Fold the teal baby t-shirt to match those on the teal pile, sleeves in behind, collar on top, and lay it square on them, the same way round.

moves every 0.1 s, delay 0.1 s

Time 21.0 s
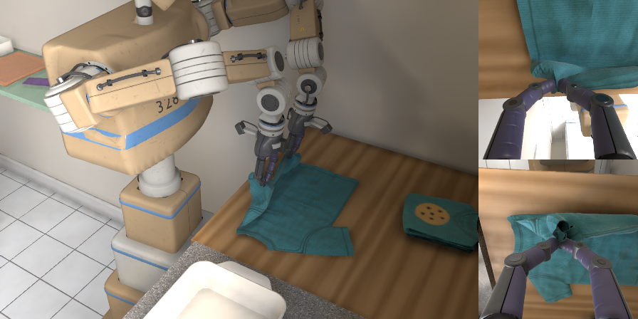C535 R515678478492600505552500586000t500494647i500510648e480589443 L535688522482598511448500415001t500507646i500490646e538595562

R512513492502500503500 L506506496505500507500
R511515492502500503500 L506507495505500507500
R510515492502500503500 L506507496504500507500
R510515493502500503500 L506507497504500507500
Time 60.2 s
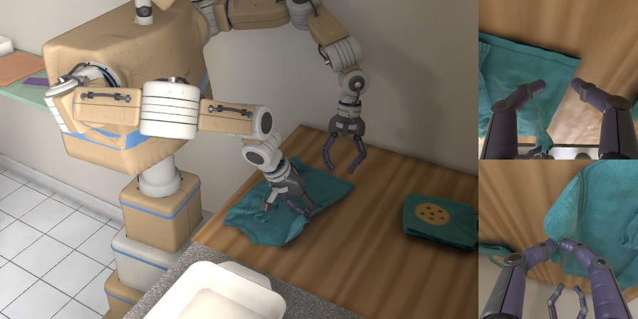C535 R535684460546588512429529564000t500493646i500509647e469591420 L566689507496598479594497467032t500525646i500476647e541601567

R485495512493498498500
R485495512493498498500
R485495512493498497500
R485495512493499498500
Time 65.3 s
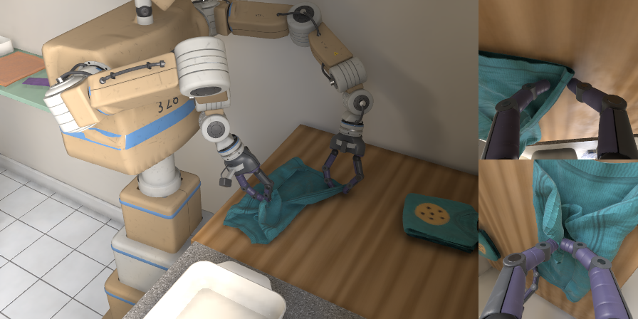C535 R514690477551586494427547550000t500493646i500509647e480588446 L565700500486594469585495448019t500519646i500483647e542611564

L497499500t500496500i500505500
Lt500496500i500505500
Lt500496500i500505500
Lt500496500i500505500
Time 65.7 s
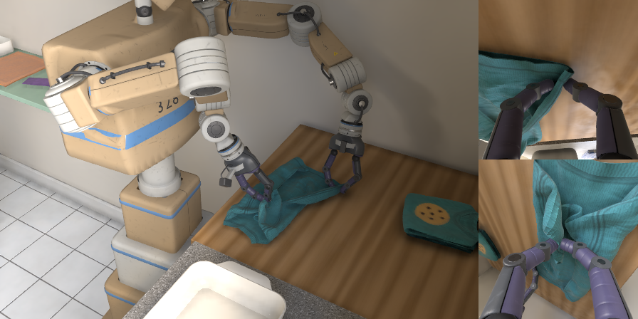C535 R514690477551586494427547550000t500493646i500509647e480588446 L564700500486594469585495448009t500514646i500488647e542611564

Lt500496500i500505500
Lt500496500i500505500
Lt500496500i500505500
Lt500495500i500506500
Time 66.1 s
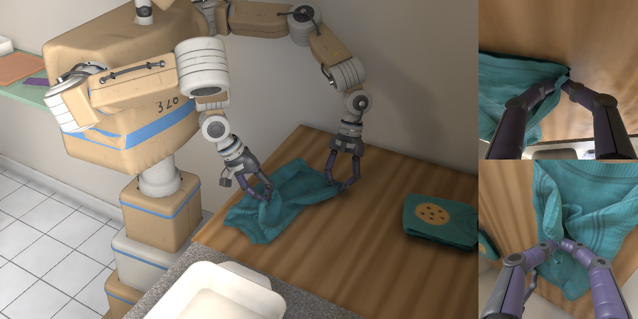C535 R514690477551586494427547550000t500493646i500509647e480588446 L565700500486594469585495448001t500510647i500493648e542611564

Lt500494499i500507499
Lt500497499i500505498
Lt500483492i500524487
Lt500471483i500539472
Lt500464475i500548459
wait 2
L498496503501498497500
R498500501 L497490505502496493500
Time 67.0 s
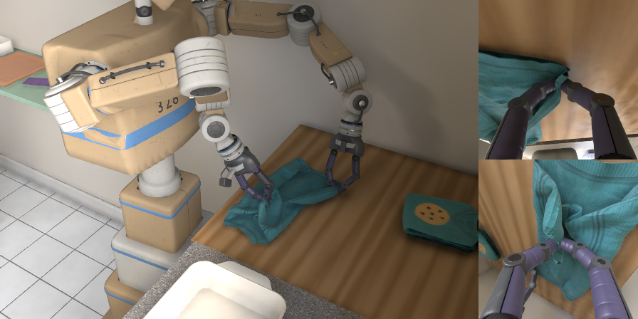C535 R514690477551586494427547550000t500493646i500509647e480588446 L565699500490595469586493450000t500509647i500493648e542610565

L497486507503495491500
R497500501500501501500 L497484507503495490500
R497500501 L496488508503494491500
R497501501 L493492509503494492500
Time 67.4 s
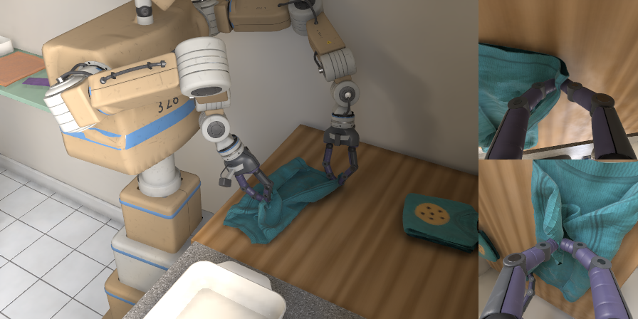C535 R513690478550586494427546551000t500493646i500509647e481589447 L564694503503596472588484455000t500509647i500493648e543604570

L492494509503495493500
R498500500 L492494509502495494500e499491503
R498500500 L493494509502495494500e498490500
R497500501 L493495509502495493500e498492500
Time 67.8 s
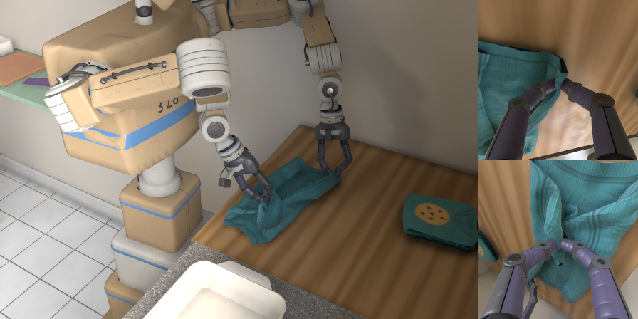C535 R513691478550586494427546551000t500493646i500509647e481589447 L562692508516596477589475462000t500509647i500493648e542600572

R497500501500500501500 L492497508503495494500
R498500501 L491500508503494495500
R498500500 L491502507502494495500
R498501501501500500500 L491503507502495494500
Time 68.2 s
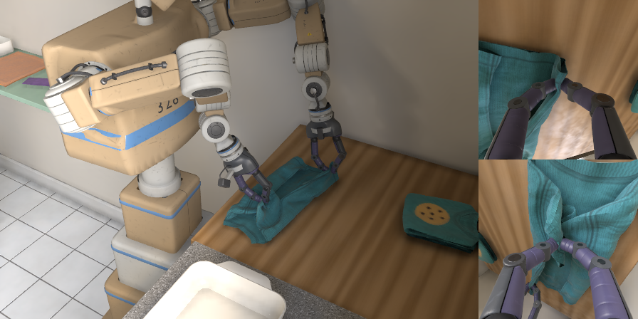C535 R513692478549587494426545551000t500493646i500509647e481590447 L559693511525595481590470468000t500509647i500493648e542598571

R498501501 L491504507503495494500
R497500500 L492503507503494495500
R497500500 L492503506502495495500
R498500501 L493504505500496496500
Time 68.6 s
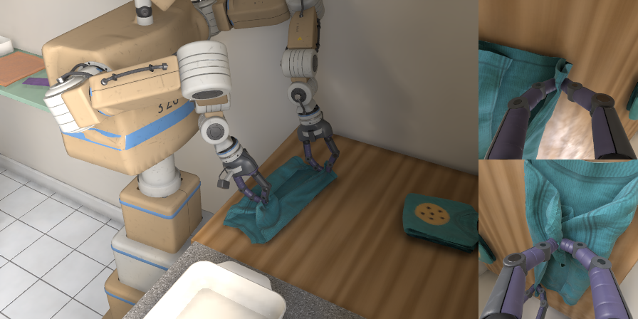C535 R512692478549587495426544551000t500493646i500509647e481590447 L556694514534593486590464474000t500509647i500493648e541598567

R498500501500500501500 L494505504499497497500
R498500501 L494505504499497497500
R498500501 L495503503500498498500
hold
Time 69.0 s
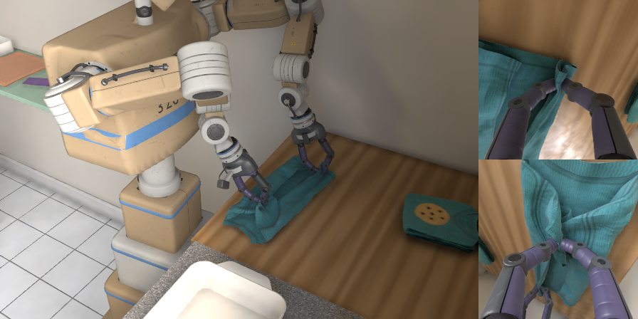C535 R512693479548588495426544551000t500493646i500509647e481591447 L554697515538592486589460478000t500509647i500493648e540600565

hold
R498499500501500502500 L499498501502501502500
R498498500503500504500t500528481i500459470 L499498501503502503500t500470480i500542468
R499498500503500505500t500510492i500480488 L499497500503502504500t500487492i500520487
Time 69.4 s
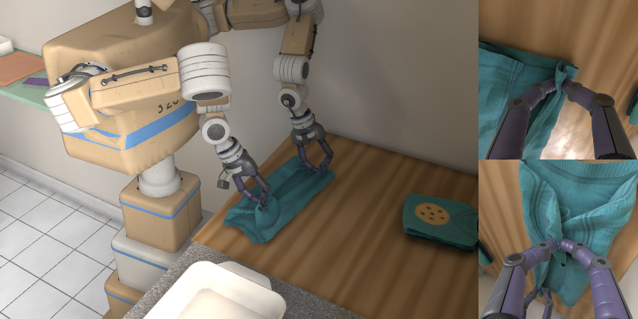C535 R511693479545589497424539552000t500493646i500509647e481591445 L554697516535593488590463475000t500509647i500493647e540600565

R498498500503500505500t500492499i500504498 L498497501504502505500t500505498i500496497
R495499502505500507500t500488500i500511500 L497498503505503507500t500509499i500488499
R492499504506500509500t500487501i500514501 L495498504506504509500t500510500i500487500
R491499504507499511500t500492501i500510502 L495498504507505510500t500507501
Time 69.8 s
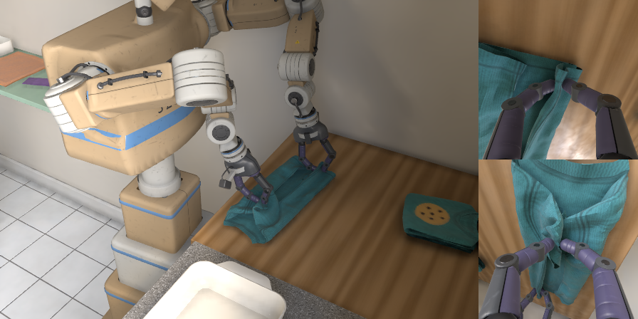C535 R510693480536593502421529554018t500482646i500516646e479591439 L553696517526596493592474470015t500517645i500485646e540599566

R491499504507499511500t500498500i500504500e494501484 L494498505507505511500t500502501i500496501
R492499504507500511500t500501500 L494499505506504511500i500500501
R492499504506500511500i500499500 L494498505506504510500t500499500
R491499504506500510500 L494498505506505510500
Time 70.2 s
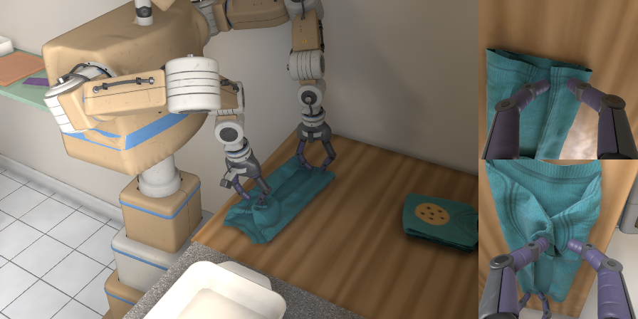C535 R506693482520597512418510556023t500480646i500520646e477592433 L551696519510599502592491462021t500519646i500481647e540599564

R490498504506500510500 L494498505505505510500
R489499504506500510500 L493499505505505510500
R489499504506500510500 L493499505505505510500
R490499505506500510500 L493498504505504510500
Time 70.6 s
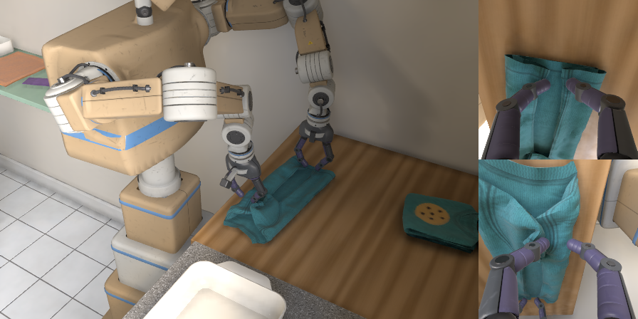C535 R502693483506598520417493556022t500480646i500519647e476594429 L548696521496599509589508455020t500519646i500482647e539600561

R491497504506500510500 L494497505504504509500
R493490502504500506500 L496491504502503506500
R496482500502500502500 L498484504500502503500
R497478500501501499500 L499480504498501501500
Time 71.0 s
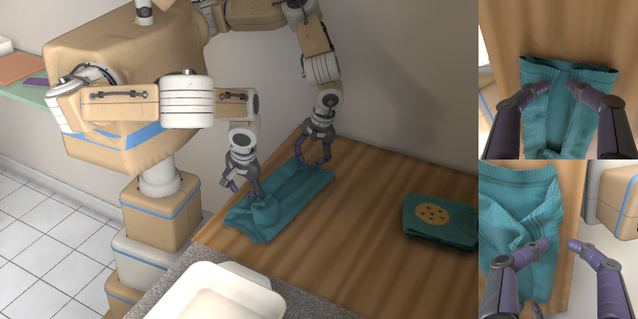C535 R499690484497596527418483555022t500480646i500519647e474593426 L547693522487598513585518451020t500519646i500482647e538599560

R498478500502501499500 L498480504497501501500
R499478500 L499479504498501501500
R499479499501500499500e492486497 L499481504498501501500
R498487499 L499488502499501501500
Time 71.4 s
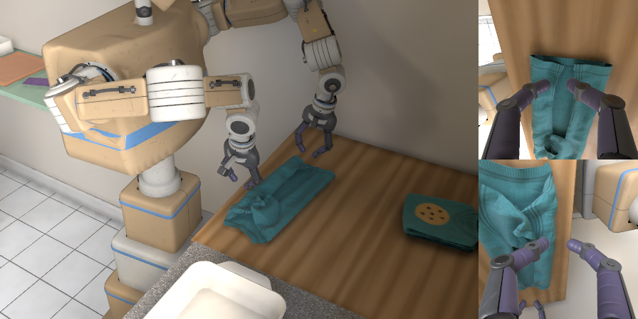C535 R499680484499596529419483556022t500480646i500519647e470588424 L547685524486599509584517449020t500519646i500482647e538594565

R498495500
hold
hold
R504502499500500498500t500504500i500495500 L499500501500492499500t500505500i500495500
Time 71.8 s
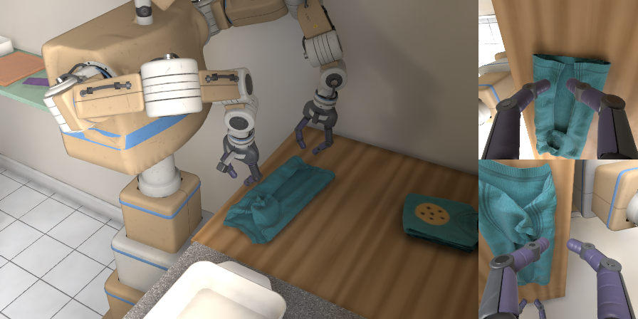C535 R499680484499596529419483556022t500480646i500519647e470587424 L547684524485598509584518449020t500519646i500482647e538593565

R509504497499501496500 L499501500500484498500
R510505496499502495500t500505500i500495500 L499502500500480497500
R510505496499502495500t500505500i500495500 L499502500501480497500
R510505496499501495500t500503499i500495498 L498502500501481498500
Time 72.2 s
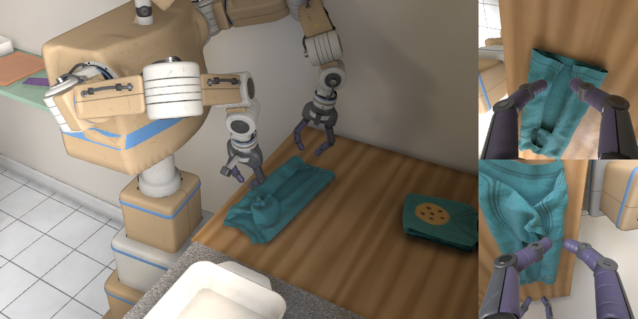C535 R504682482507596527419489558009t500487646i500513647e470588423 L547685523487599506596514476030t500523646i500477647e540595567

R510505496499501495500t500513495i500480491 L498501499500480498500
R510505496499502494500t500505498i500492497 L499501499500480497500
R510505496499502494500t500512495i500484492 L499502499501481497500
R510505496499502495500t500496502i500507503 L499502499501480498500e501503501
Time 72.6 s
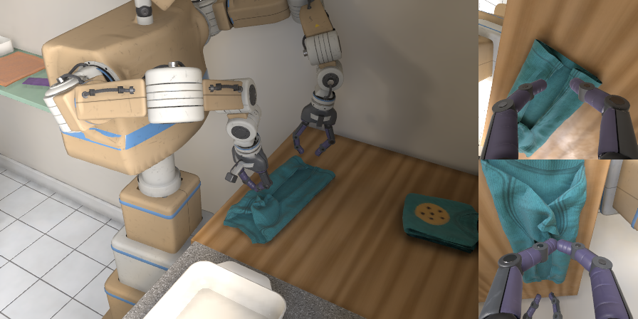C535 R509685480514596526419496559000t500492644i500505643e471590423 L547686523489599503599511501030t500523646i500477647e541598569

R510505497499502495500 L499502500500480498500
R505506499t500496502 L499501500500481497500e500499501
R500508501i500503502 L499501500501481497500
R497509501 L499501499501481497500
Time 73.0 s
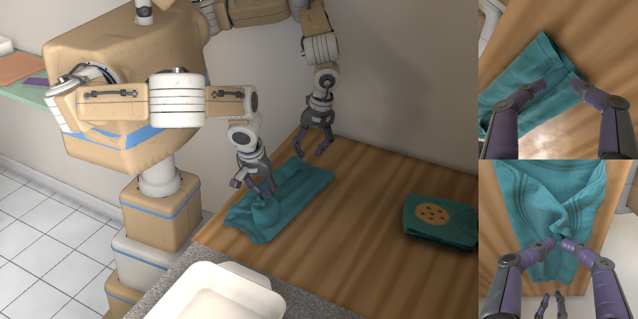C535 R512688479518595525420499561006t500488646i500511646e472593423 L548688522492600501595507530030t500523646i500477647e541598571

R497509501 L498502499500481498500
R497508501 L498502499500481498500e501504500
R497508502 L499502499500480497500
R497508502 L499501499501480497500
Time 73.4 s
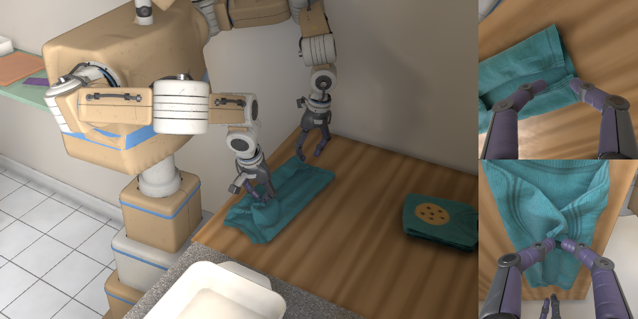C535 R511692480518595525420499560007t500488646i500511647e473596423 L548689521496600500582504556030t500523646i500477647e542599571

R497508501 L499501500501480497500
R497508501 L499502499500481497500e498497495
R497508501 L499503499500482498500
R497508501 L499505499500489499500
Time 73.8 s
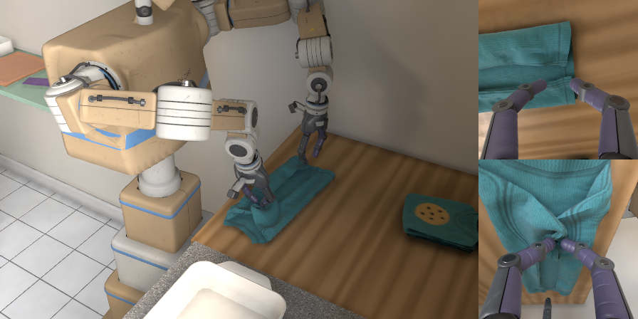C535 R510696480518595525420499561007t500488646i500511647e474599423 L548690521500600500563500577030t500523646i500477647e542599570

R497508501 L498509500500496500500
R498505501 L499511500
L499511500
L499506500
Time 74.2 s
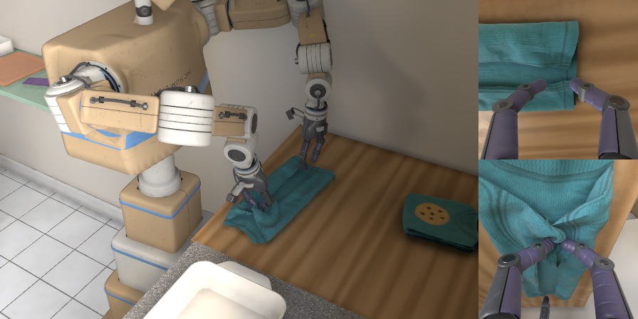C535 R510698480518595525420500561007t500488646i500511647e475601423 L548695521499600500560500580030t500523646i500477647e542602569

hold
hold
R499494501t500494500i500506499e499495500 Lt500501500i500499500
R500487501501500499500t500480500i500521499e497490500
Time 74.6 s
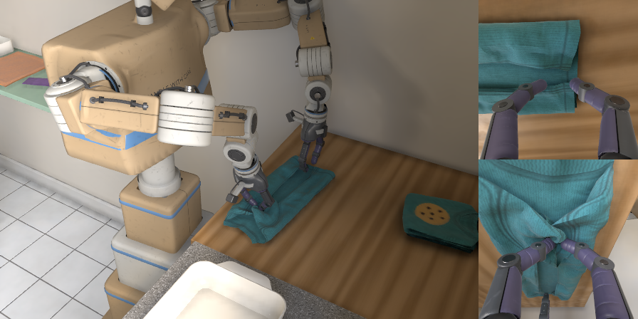C535 R510698480518595525420500561009t500487646i500512647e475600423 L548696520499600500560501580030t500524646i500477647e542603569

R501483501t500464499i500531500
R501483500501500499500t500462499i500536500
R502483500501500499500t500472499i500530500
R502484501502500499500t500487500
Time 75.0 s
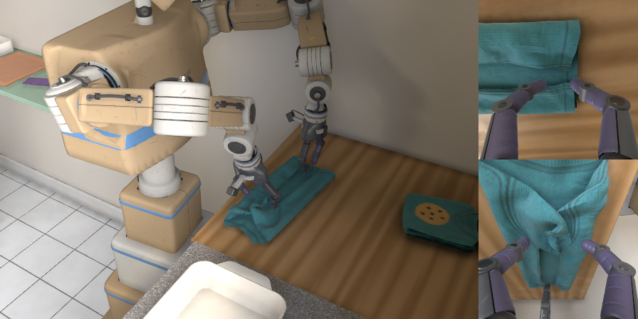C535 R511690481520594527420500561092t500443646i500552647e472595423 L548696520499600500560501580032t500524646i500476647e542603569

R503490502503500498500
R505497504503500497500 L498499501
R506500505503500497500
R505501505504500498500
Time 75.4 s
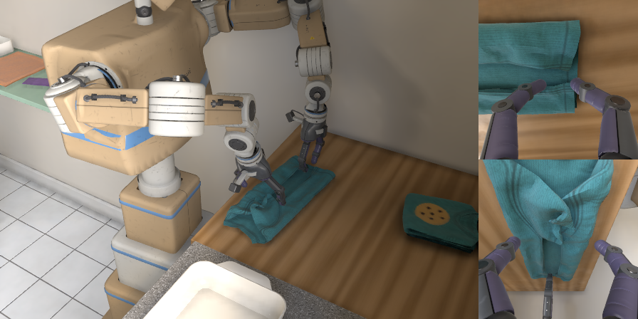C535 R513689482523592530420500561099t500442646i500557647e472596421 L548696521499600500561501580032t500524646i500476647e542603569

R505500504504500498500
R505500504503500497500
R505500505503500497500
R505500505504500497500
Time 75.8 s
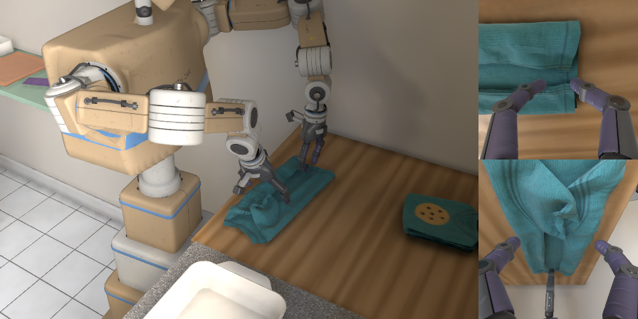C535 R516690484527590536420500560099t500442646i500557647e471598419 L548696521499600500560501580032t500524646i500476647e542603569

R506500505504500497500
R506501505504500497500
R505500505503500497500
R505500505503500497500 L499499501
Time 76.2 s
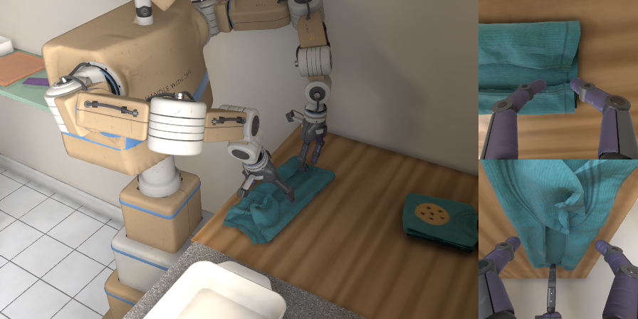C535 R519690486530587540420500560099t500442646i500557647e471602418 L548696521499600500560501580032t500524646i500476647e542603569

R505500505504500497500 L499501501
R506500505504500497500 L499503501
R506501504503500497500 L498504500
R505501504503500497500 L498504500
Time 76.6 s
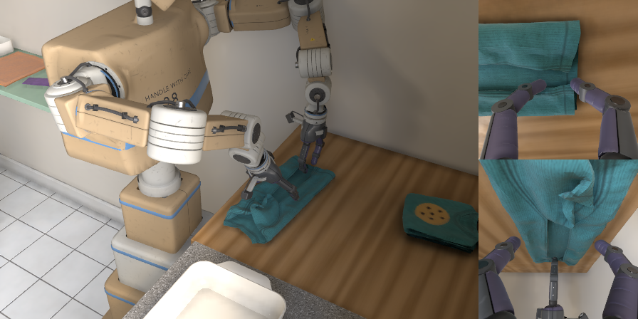C535 R522691488533583544420500560099t500442646i500557647e471605417 L548697521499600500560500580032t500524646i500476647e542604569

R503503504 L499504501
R501506504 L499504501
R500508503 L499504501
R500507503 L499503501
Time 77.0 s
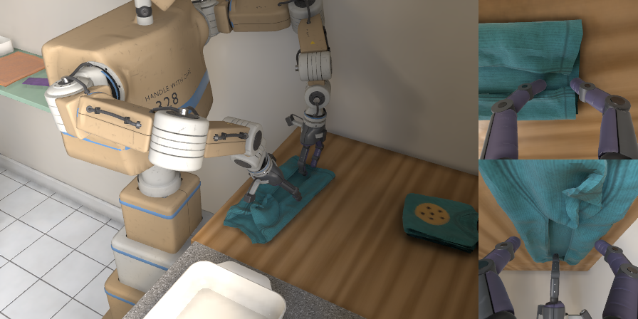C535 R523694489534582546420500560099t500442646i500557647e472608417 L548700521499600500560501580032t500524646i500476647e543606569

L499502501
R499500501
hold
hold
R499501500 L498500500t500495500i500505500
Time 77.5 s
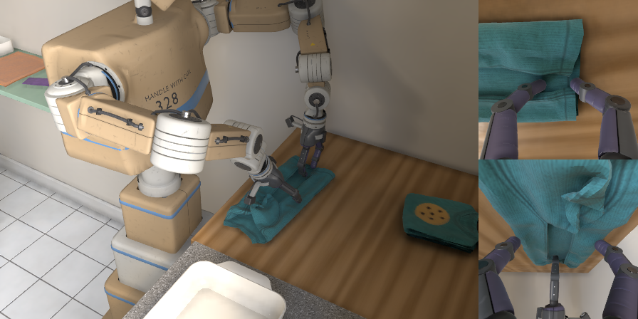C535 R523695490535582546420500560099t500442646i500557647e472609418 L548700521500600500560500580032t500524646i500476647e543606569

R499503501 L497500499
R499503501 L497500498i500505500
R499503501 L497500498t500495500i500505500
R499504500 L497500498i500505500
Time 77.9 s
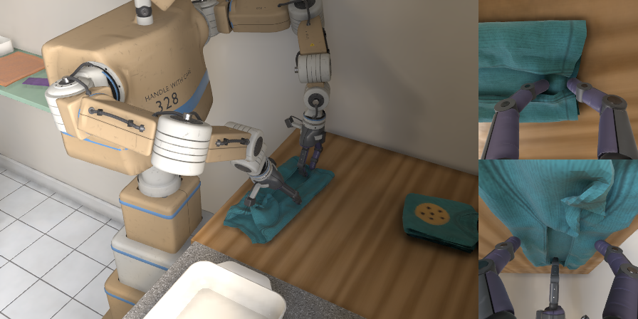C535 R523697490535582546420500560099t500442646i500557647e473610418 L547700520500600500560500580021t500519646i500481647e542606568

R499504500 L497500498t500496500i500505500
R499504500e501502501 L497500499t500496500i500505500
R499504501e502500503 L497500499t500496500i500505500
R499503501e502503501 L497500498t500496500i500505500e498498495
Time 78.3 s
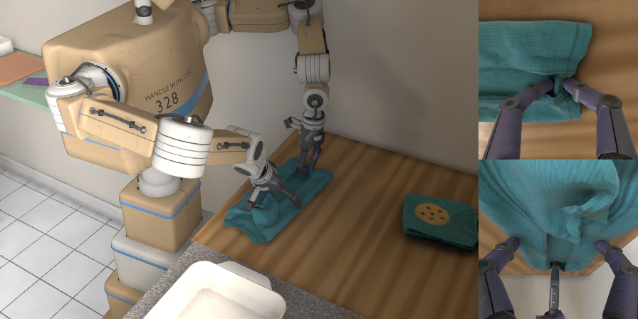C535 R524699490535582546420500560099t500442646i500557647e473611419 L546700519500600500560500580009t500513646i500487647e542606567

R499503501e501505500 L497500498t500496500i500505500e498497495
Re501503499 L497501498t500496500i500505500e499500496
L497500499t500496500i500506500e499504496
Lt500501500
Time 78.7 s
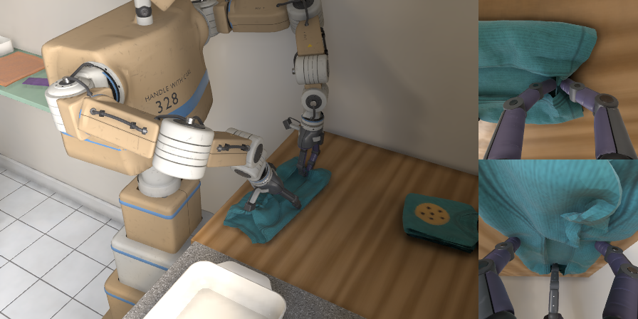C535 R524700490535582546420500560099t500442646i500557647e473612419 L546700518500600500560500580002t500510646i500491647e542605566

L498501500i500506500
Li500507499
Li500504499
Rt500501500 Lt500487495i500519490
Lt500475487i500534476
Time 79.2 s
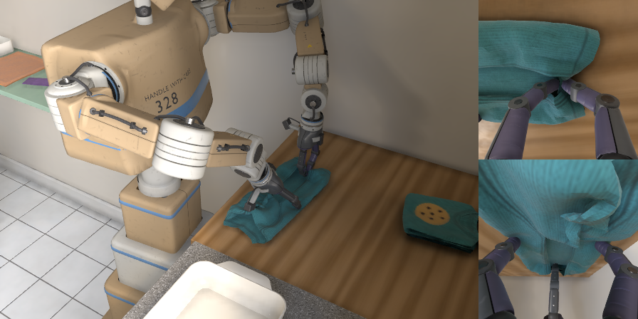C535 R524700490535582546420500560099t500442646i500558647e473612419 L545700518499600500560501580000t500511646i500495647e542605566

Lt500466479i500544462
hold
L499500501t500468479
L498494501
L497486500
Rt500499500 L497481498
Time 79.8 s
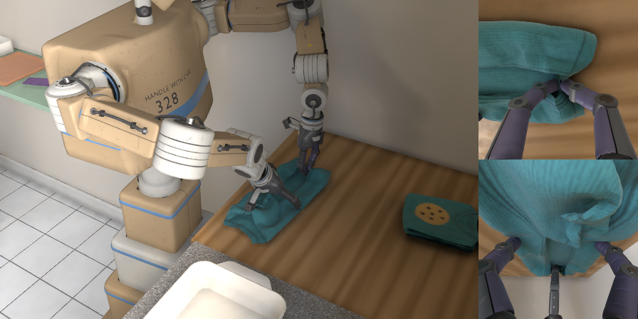C535 R524700490535582546420500560099t500443646i500558646e473612419 L545698518499600500560501580000t500510645i500495647e542604566

L497480497
Rt500499501 L496481497
L496481497
L495482496
